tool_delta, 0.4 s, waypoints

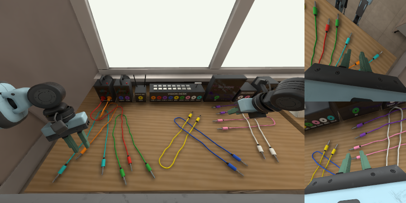R 385 378 300, -1 91 42, 100 1 1, 27. L -263 389 147, 18 91 -37, -90 1 -43, 26. Base. Head 0 46. Camera 504, 0 72 70, 100 0 0

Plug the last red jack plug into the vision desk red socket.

R500500500 L500500500 B499435500
